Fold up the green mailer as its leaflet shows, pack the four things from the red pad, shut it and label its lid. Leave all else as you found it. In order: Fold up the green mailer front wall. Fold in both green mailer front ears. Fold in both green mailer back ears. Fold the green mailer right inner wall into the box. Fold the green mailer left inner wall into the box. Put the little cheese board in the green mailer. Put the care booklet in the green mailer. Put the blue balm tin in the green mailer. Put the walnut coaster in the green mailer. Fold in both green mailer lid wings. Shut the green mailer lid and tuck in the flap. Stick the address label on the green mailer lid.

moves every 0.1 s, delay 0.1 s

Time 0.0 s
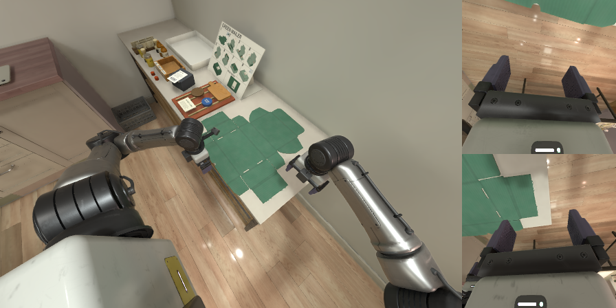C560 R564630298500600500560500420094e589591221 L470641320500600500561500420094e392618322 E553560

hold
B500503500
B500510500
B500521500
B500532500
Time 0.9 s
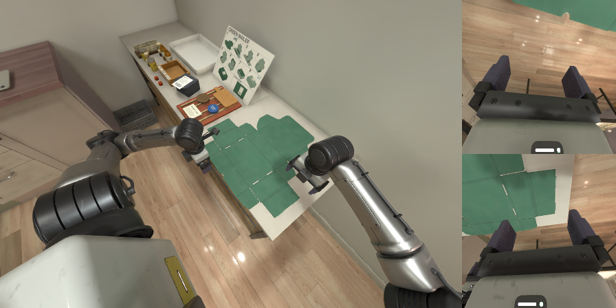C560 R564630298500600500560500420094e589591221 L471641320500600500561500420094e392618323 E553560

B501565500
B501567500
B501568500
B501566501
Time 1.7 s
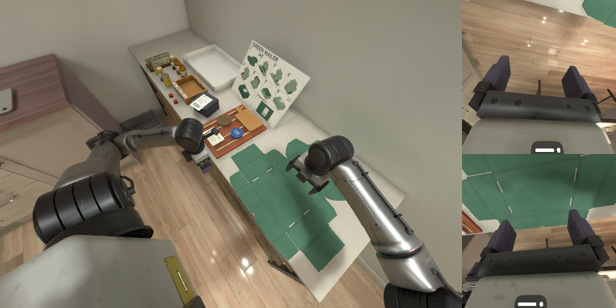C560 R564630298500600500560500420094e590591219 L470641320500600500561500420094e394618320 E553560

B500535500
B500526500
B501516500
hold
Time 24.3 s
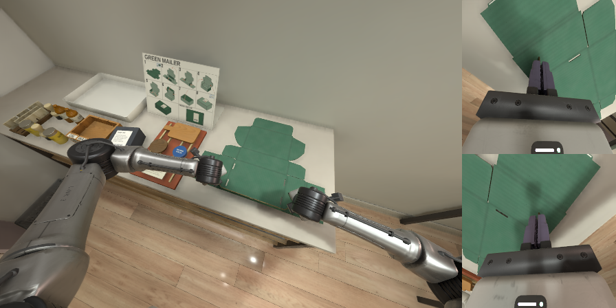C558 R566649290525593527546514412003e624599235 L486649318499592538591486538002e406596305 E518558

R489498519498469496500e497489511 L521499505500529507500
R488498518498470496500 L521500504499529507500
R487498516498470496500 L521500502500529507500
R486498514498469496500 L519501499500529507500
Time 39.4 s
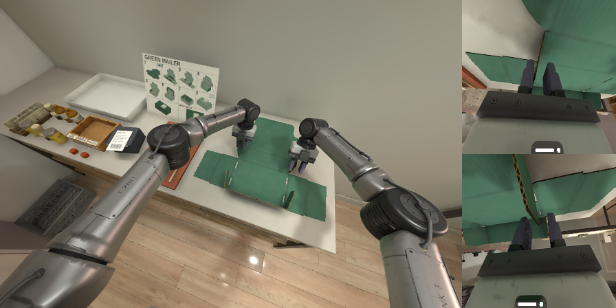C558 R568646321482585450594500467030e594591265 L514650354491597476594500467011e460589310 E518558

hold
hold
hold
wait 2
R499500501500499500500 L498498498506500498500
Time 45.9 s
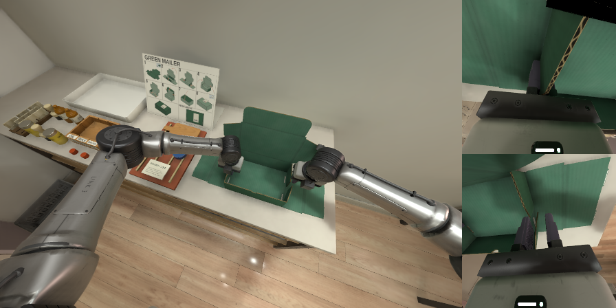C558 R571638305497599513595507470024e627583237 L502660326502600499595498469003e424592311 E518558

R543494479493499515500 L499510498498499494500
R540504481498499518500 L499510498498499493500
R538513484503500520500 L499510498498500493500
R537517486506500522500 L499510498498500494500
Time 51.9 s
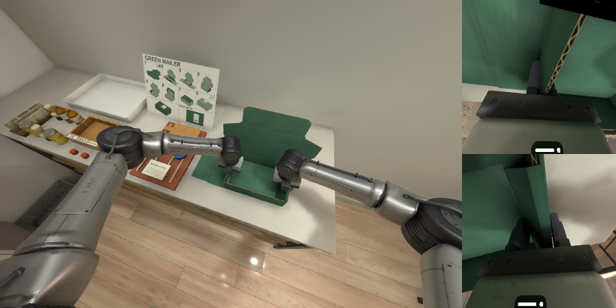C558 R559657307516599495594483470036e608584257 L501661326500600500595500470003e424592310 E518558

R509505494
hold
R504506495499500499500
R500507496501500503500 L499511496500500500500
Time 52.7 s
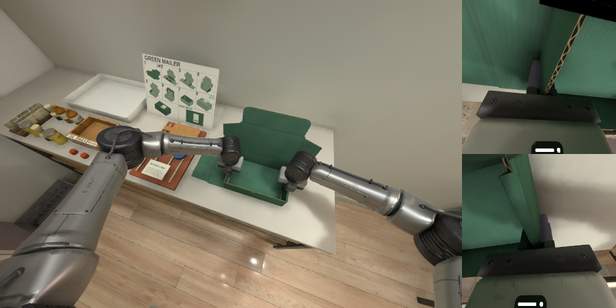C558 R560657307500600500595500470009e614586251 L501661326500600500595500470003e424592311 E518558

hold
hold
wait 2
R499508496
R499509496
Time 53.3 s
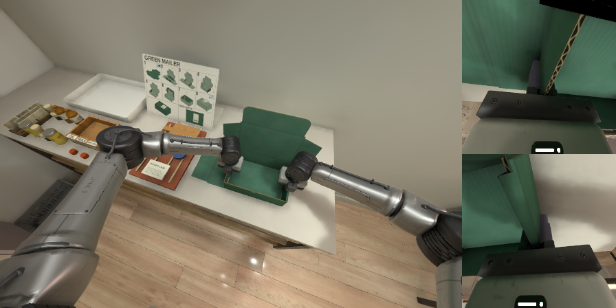C558 R560657307501600501595500470009e614585252 L501661326500600500595500470003e424592311 E518558

R499511496
R499514496
R499516496
R500519496499501500500
R500520496498501497500
R501521495497501493500
R502521495496501491509
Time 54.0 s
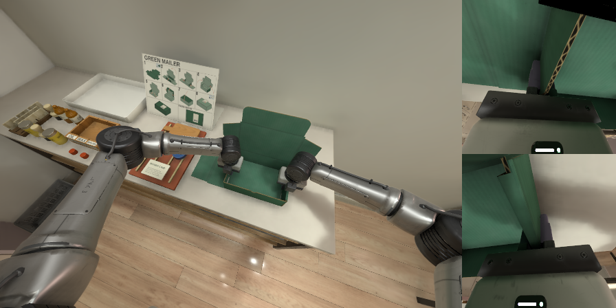C558 R560657307503600500595497470010e613586252 L501661326500600500595500470003e424592310 E518558

R503521494495501488500
R504522494495501486500
R504522494494501485509
R503520494495501489509
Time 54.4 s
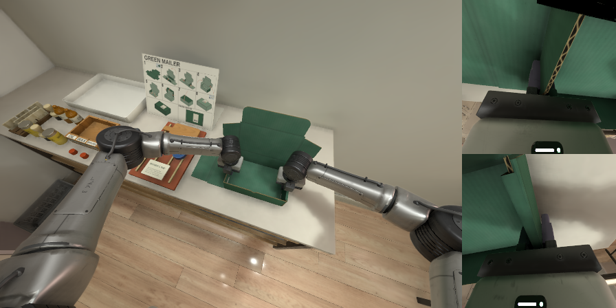C558 R560658307512599497594488470015e610585256 L501661326500600500595500470003e424592310 E518558

R502520494496501493509
R501519494497501495509
R501517493497501496509
hold
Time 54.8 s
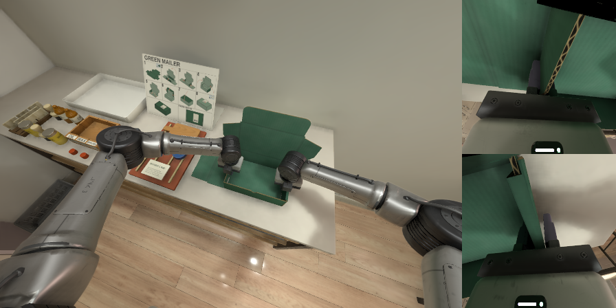C558 R561659307518598495594482470019e608585257 L501660326500600500595500470003e424592310 E518558

hold
R499511494500501504490 L499506497
R498509495502501509500 L499502497500501500522
R497505495504500512500 L499501497
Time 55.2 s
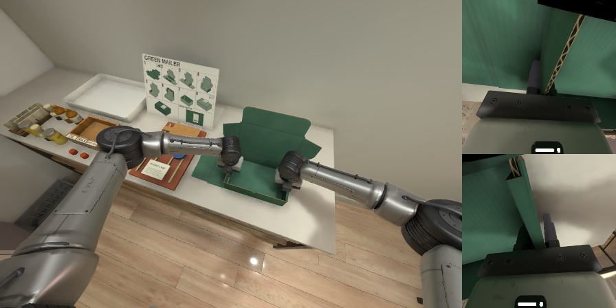C558 R560659307512599496594487469019e610586255 L501660326500600500595500470003e424592311 E518558

R497502496504500513500 L499499498
R498503497502500509486 L499490498
L500478499
R499504499500500500500 L500469501e497482503
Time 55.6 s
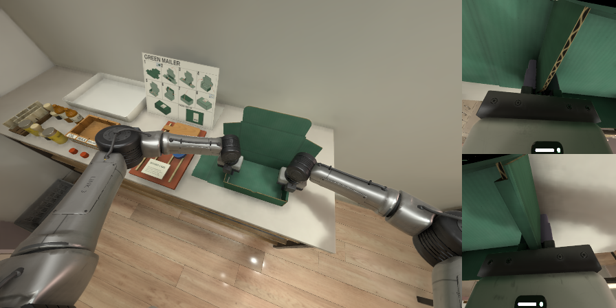C558 R560658307500600500595500469009e614587252 L501657326500600500595500469022e423590311 E518558

L499466501e495480503
R500504499 L492466502500500499500e487481501
L483468505499500497476e477484498
R500504499501500502500 L470476510498500495500e466486494
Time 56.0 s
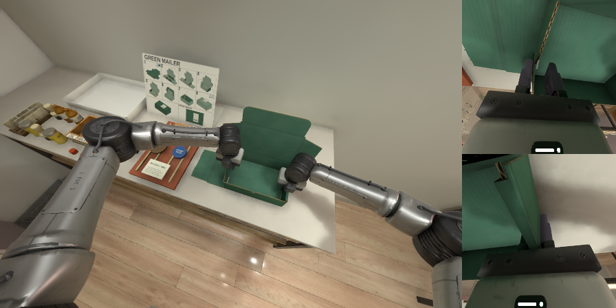C558 R559659307500600500595500469009e614587252 L498641327502600500595498469025e417582312 E518558

R500504499501500503500 L460486513497500493500e455494488
R501504499502500505500 L456492514496500491500e450499483
R501503499502500507500 L455497514496500489500e452503480
R501503499503500507500 L459506513495500485500e454507477
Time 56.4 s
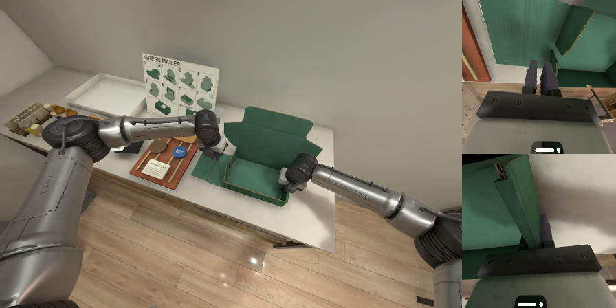C558 R560659307494600502595506469009e616588249 L480636333516599495594483470000e397580305 E518558

R501503499502500506500 L462514512493500481500
R501504499502500506500 L463517513493500478500
R501504499502500505500 L466519512493500479500
L473523509495500486500
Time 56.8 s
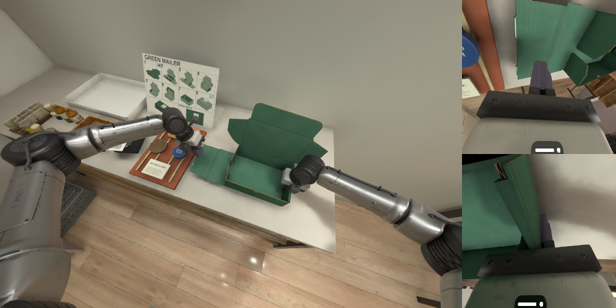C558 R560658307487599504594514469009e619589246 L465641337541590487586456472000e381586294 E518558

L482525506498500494500
L491524503501500500500
L497521500502500504500
L507514497501500504500
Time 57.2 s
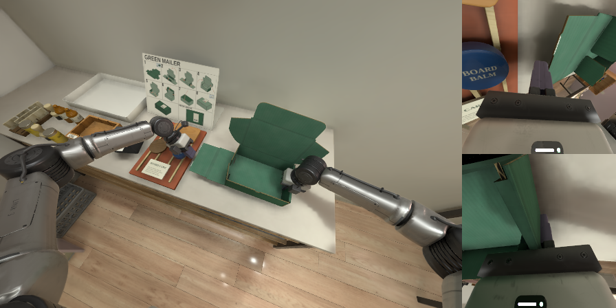C558 R560658307486599505594515469009e619589246 L459652340547587485582450473000e380590292 E518558

L514505495
L513491495499500497500
L508480497498500493540
L506476498497500490540e494494497
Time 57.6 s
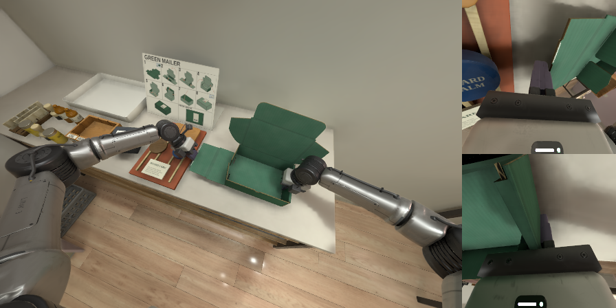C558 R560658307486599505594515469009e619589246 L463651338549586484582449474000e381591292 E518558

L507478497496500489540
L512481496496500490540
L517485494497500491540
L522492492498500495540
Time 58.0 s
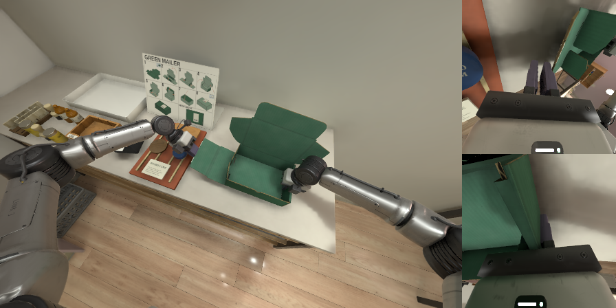C558 R560658307486599505594515469009e619589246 L468641337562575480572434477022e380590292 E518558

L522501491499500498540
L522510491500501499533
L518516492
L510511496
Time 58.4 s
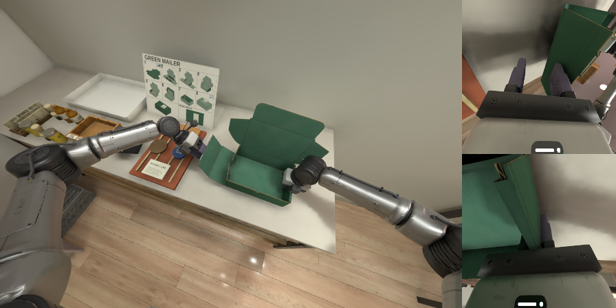C558 R560658307487599504594514469009e619589246 L476642334564574479570433477053e384593294 E518558

hold
hold
L500502499500500501500
hold
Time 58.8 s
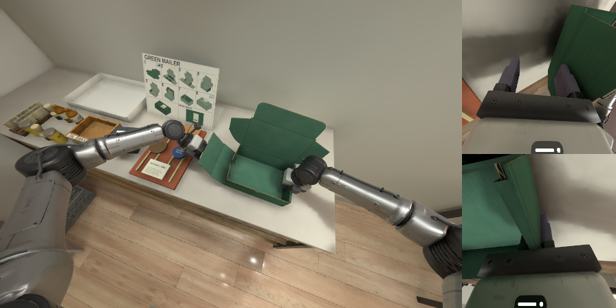C558 R560658307486599505594514469009e619589246 L477644334564574479570433477064e384593294 E518558

L500501499
L499499499500500500460
L497489500500500500460
L493478502500500501460
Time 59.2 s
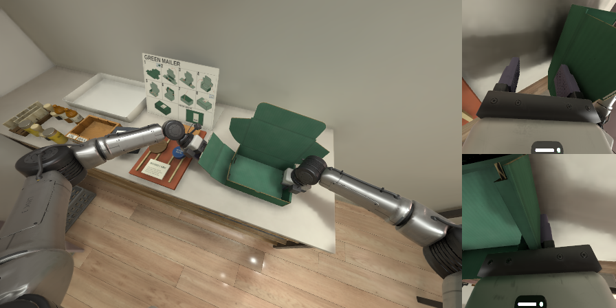C558 R560658307486599505594515469009e619589246 L477644333564574479570433477063e384593294 E518558

L487470504500500501460e491484498
L482468506500500500460e487482495
L477477507500500500460
L476488507
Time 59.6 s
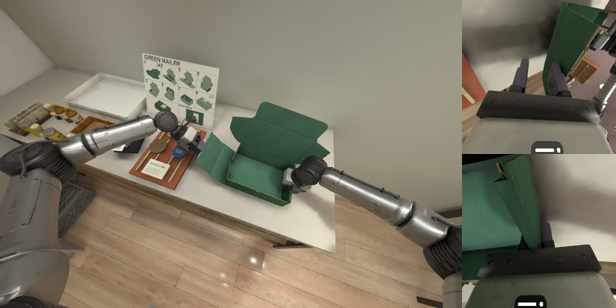C558 R560658307485599505594515469009e619589246 L471631335564574479571433477027e379586292 E518558

L485495504
hold
L500501500
hold
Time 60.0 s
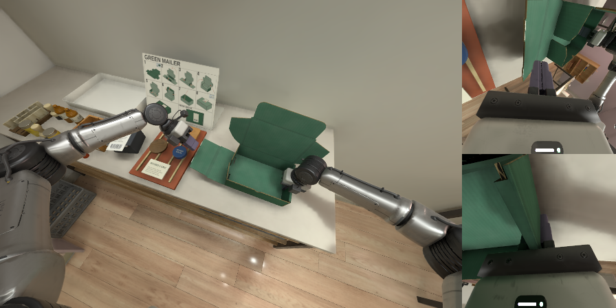C558 R560658307486599505594515469009e619589246 L466629337563574479571433477000e378585291 E518558

hold
hold
L494509502501500501500
L488519504501500503500
L486527504502500506500
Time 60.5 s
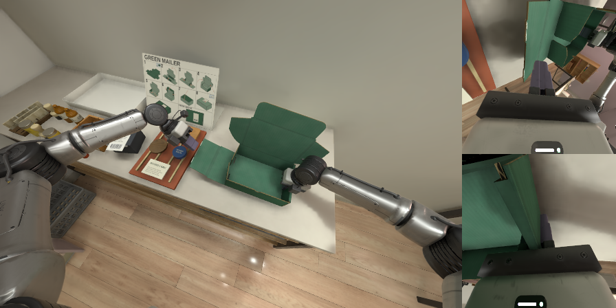C558 R560658307486599505594515469009e619589246 L465632338562575480572434477000e377586290 E518558

L488531503503500508500
L491531502503500508500
L495526501502500507500
L505518498501500505500
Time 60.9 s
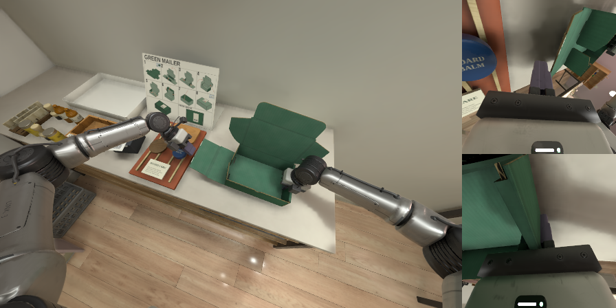C558 R560658307486599505594515469009e619589246 L460644339554582483578443474000e379589291 E518558

L514511495501500502540e508501506
L514497494499500496540
L510483496497500490540
L510480496496500490540
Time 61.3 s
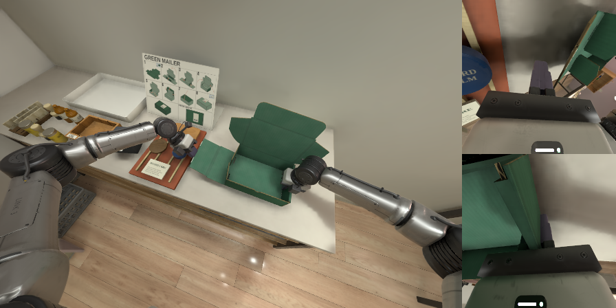C558 R560658307486599505594515469009e619589246 L465646337555581482577442475000e380590292 E518558

L516484494497500491540
L521492492498500495540
L522500492499500498540
L521509492500500500540
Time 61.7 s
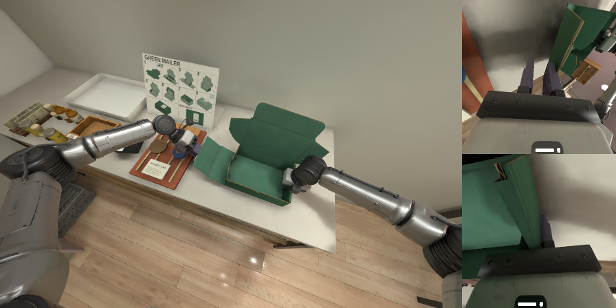C558 R561658307490599503594511469009e618589247 L472640335564574480571433477033e382591293 E518558

L519516491500500500500
L511512494
R499504498 L504504498
hold
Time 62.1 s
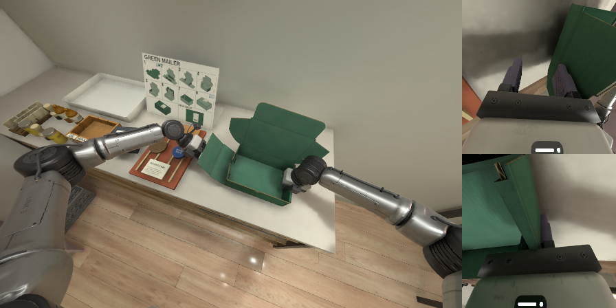C558 R561658307486599505594514469009e619589246 L478644333564574479571433477064e384593294 E518558

L500501500
L501501499
R498504499500500499500 L509500496499500498500
R497504499499500497500e496498505 L518500493499500496500
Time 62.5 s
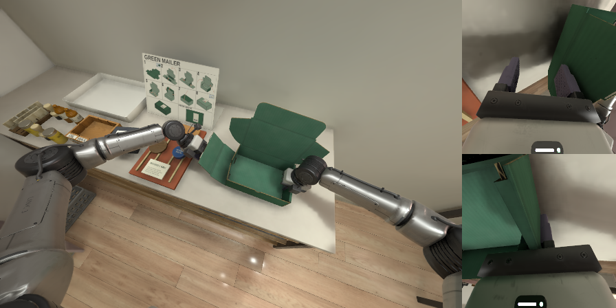C558 R560658307487599504594514469009e618589247 L478644333564574479570433477064e385594295 E518558

R497504499499500496500e494496508 L523504492499500496500
R497504499498500495500 L524508491499500496500
R498504499498500495500 L521508492498500495500e511508504
R498504499499500496500 L517504493498500494500
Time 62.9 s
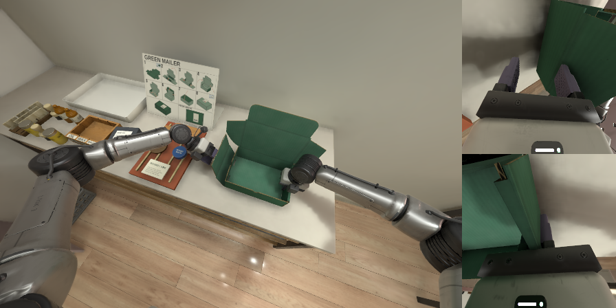C558 R560659307497600501595503469009e615587251 L489646330570568478565427479064e390597296 E518558

R498504499499500497500 L514497495499500496500
R498504499499500498500 L513492495499500498500
L515489495500500501500
L517490494502500505500
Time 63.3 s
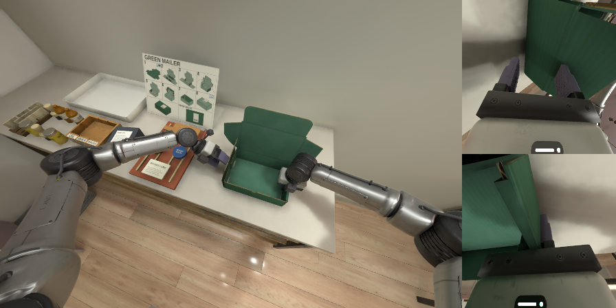C558 R560659307500600500595500469009e614586252 L495644328572565477562424480064e393598298 E518558

L519493493503500507500
L521495493502500507500
L520499493503500511500
L517502494505500516500e526481517
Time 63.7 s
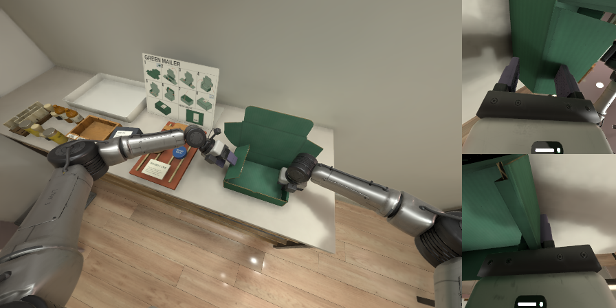C558 R560659307500600500595500469009e614586252 L502642325565573479569432478064e400594303 E518558

L512505495507500521500
L506506497508500523500
L502505499506499516500
hold
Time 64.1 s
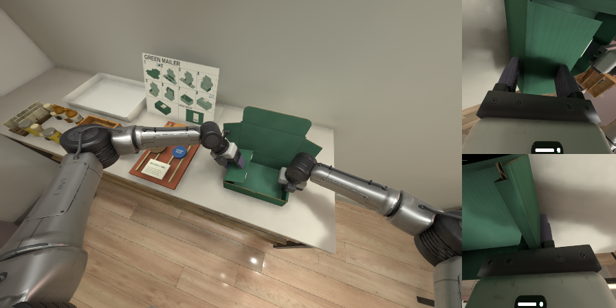C558 R560658307500600500595500469009e614586252 L507643324540591487586458472065e411586309 E518558

hold
L499501500500500501500
hold
L499501500501500502500
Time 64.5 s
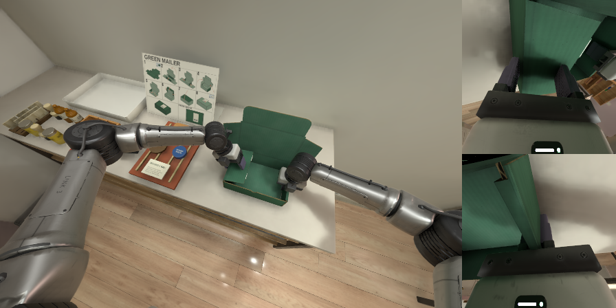C558 R560658307500600500595500469009e614586252 L507643324539591488587459472065e411585309 E518558

L500504499504500511500
L502507499507500521500
L503510499508500526500
L501510499509500526493e543486508
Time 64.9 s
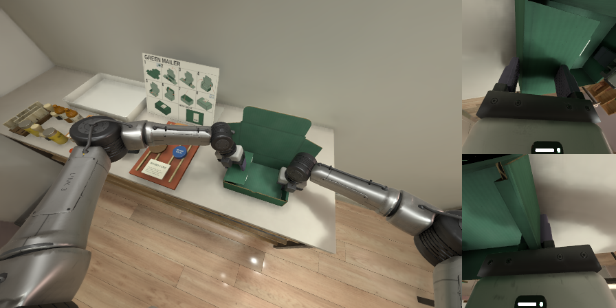C558 R559658307500600500595500469009e614586252 L507645324519598494593480470064e422581313 E518558

L499511500506500518500e532490505
L497512500503500509485
R500504498 L494514501502500506500
L492515501502500507483
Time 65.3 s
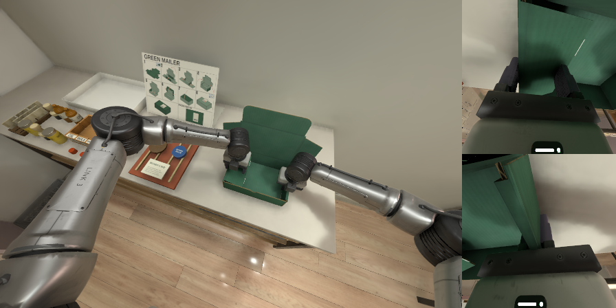C558 R560658307500600500595500469009e614586252 L506649324495600502595505469051e431578314 E518558

L494517500502500507500
L494517500503500506493
L493515500502500505500
L494515499501500505490
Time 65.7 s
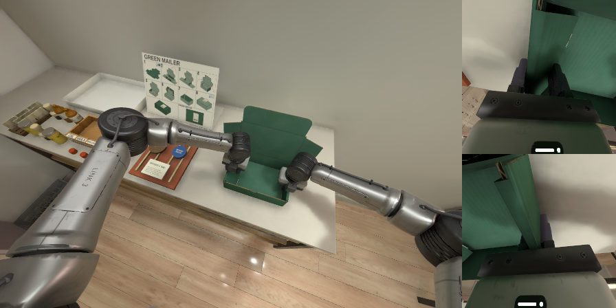C558 R560658307500600500595500469009e614586252 L503654326487599505594514469037e433580314 E518558

L494510500501500503500
L494509499501500502490
L493509500501500502490
L493509499501500503490
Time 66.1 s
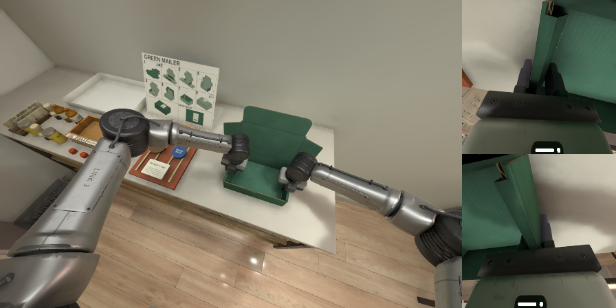C558 R560658307501600500595499469009e614586252 L502655326486599505594515469023e432580314 E518558

L494509499501500503490
L496509498501500502491
L497509498500500498500
L498510497498500495500
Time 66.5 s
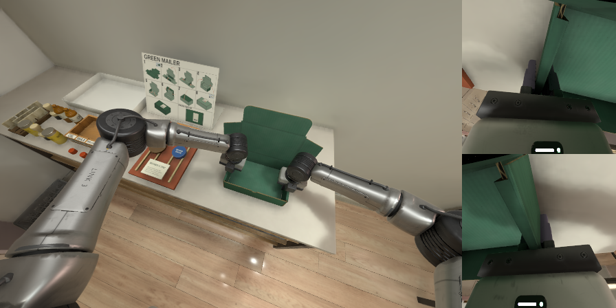C558 R560658307501600500595499469009e614586252 L501655326490599503595510469013e429581313 E518558

L499510497498500494500
L499511497498500494495
L499510497499500497500
hold
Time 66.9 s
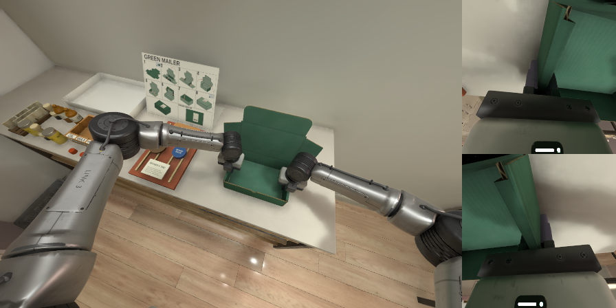C558 R560658307501600500595499469009e614586252 L502655326500600500595500469009e425582313 E518558

hold
L499511497
L499512497
L499514497
L498516497
L498519497
L498521497
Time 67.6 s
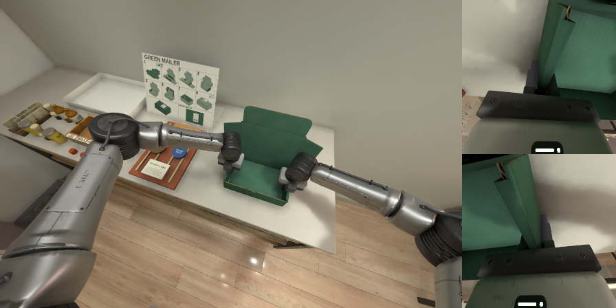C558 R560658307501600500595499469009e614586252 L502655326500600500595500469009e425583313 E518558

L497523497501500504500
L497524498502500507509e514506500
L496524498503499510500
L494524497504499513500
